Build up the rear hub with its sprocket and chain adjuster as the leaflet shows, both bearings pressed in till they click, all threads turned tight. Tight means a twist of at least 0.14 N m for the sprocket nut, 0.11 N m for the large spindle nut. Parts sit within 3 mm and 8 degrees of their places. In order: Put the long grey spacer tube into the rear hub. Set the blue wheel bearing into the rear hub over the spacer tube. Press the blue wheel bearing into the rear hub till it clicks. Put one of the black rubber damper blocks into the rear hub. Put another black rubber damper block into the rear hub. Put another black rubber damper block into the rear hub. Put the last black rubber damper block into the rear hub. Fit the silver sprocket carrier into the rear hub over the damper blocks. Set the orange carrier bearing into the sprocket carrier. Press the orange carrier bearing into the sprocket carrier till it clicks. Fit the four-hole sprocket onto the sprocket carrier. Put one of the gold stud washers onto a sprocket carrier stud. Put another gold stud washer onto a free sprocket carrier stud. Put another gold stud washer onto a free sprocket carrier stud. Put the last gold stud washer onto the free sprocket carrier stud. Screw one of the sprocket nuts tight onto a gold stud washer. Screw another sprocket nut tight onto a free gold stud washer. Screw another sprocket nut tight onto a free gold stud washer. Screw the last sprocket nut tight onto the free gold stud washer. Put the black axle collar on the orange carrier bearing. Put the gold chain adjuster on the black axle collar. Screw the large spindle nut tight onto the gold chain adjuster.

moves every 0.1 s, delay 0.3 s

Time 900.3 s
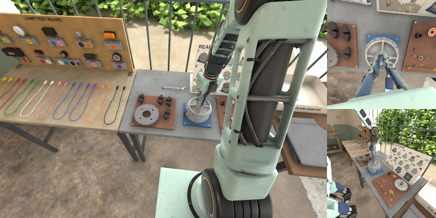C555 R553645368500600500597500525016e538510309

R500504500
R500504500
R500506500
R500507500
R500508500
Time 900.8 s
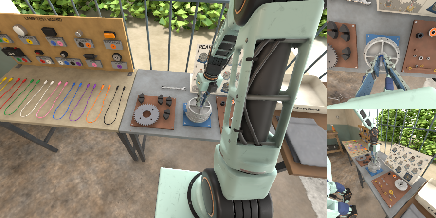C555 R553646368500600500597500525016e538511310

R500509500
R500511500
R500512500
R500513500
R500514500
R500515500
hold
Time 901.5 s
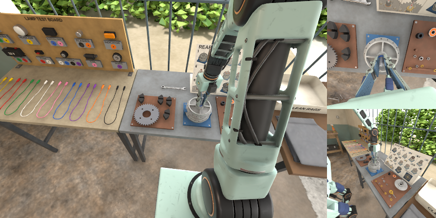C554 R553646369500600501597500525016e538511311

hold
R500503500
R500491500
R500473500500500500500
R499459499
R492458499500502500500
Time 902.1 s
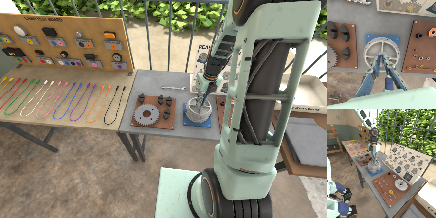C555 R553646368500600500597500525017e538510309

R483465501500505500525
R462482503500509500500
R447502503499513500500e476502501
R441520504499516500500
R443529504500518500500
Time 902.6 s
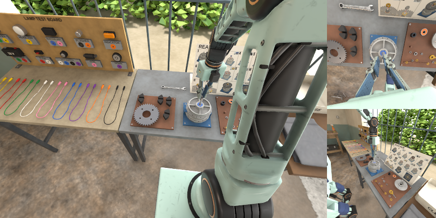C555 R547627369500600501598500520020e535504298

R450536503500519500500
R455542503500518501500
R466545502500515501500
R477543501500512501500
R488535501501508501500
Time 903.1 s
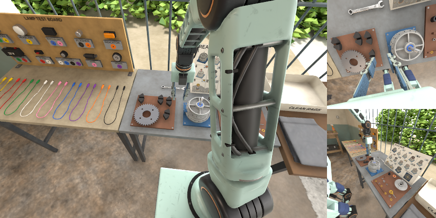C555 R518640371501600500599499488041e519512307

R496525501501505501500
R500512500
hold
hold
hold
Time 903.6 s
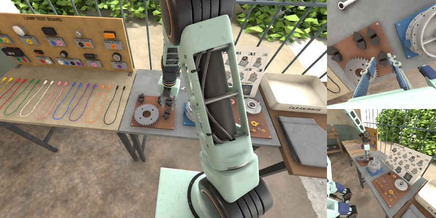C555 R509658371500600500596500472041e513520315

hold
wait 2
R499508501
R498515502
R499517501
R500513500
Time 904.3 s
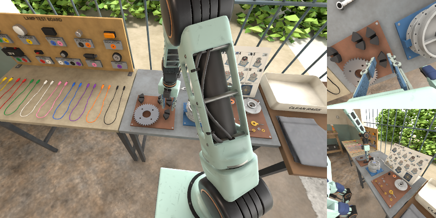C555 R509659371500600500596500472041e514520316

R500507500
hold
hold
R500500500500500500491
hold
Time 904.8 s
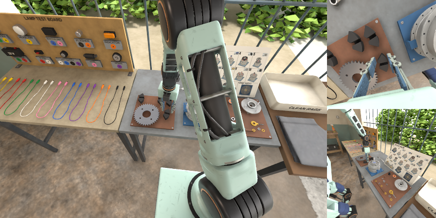C555 R509666371500600500596500472041e512524320

hold
hold
hold
R500500500500500500497
hold
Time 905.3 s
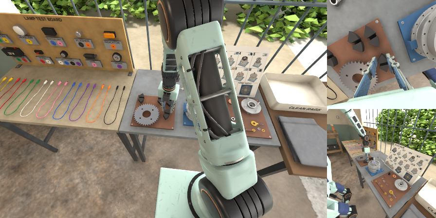C555 R509666371500600500596500472034e512524320

hold
R501489500500494500496
R502477500500487500509
R503467500500475500500
R506463500500463500500
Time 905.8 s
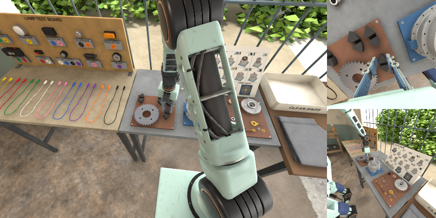C555 R509666371500600500596500473033e513524320

R510462500500456500500
R513463500500452500500
R515466500500451499500
R517469500500451499500
R519472500500451500500
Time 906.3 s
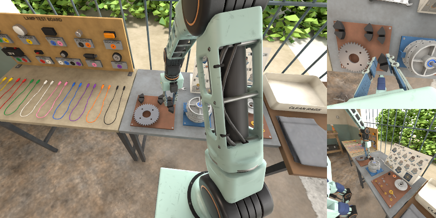C555 R513645371499600501591500542034e524512310

R521474501500451500500
R524475501500450500500
R527476500499450500500e516493488
R532479500499451500500
R534485500500452500500
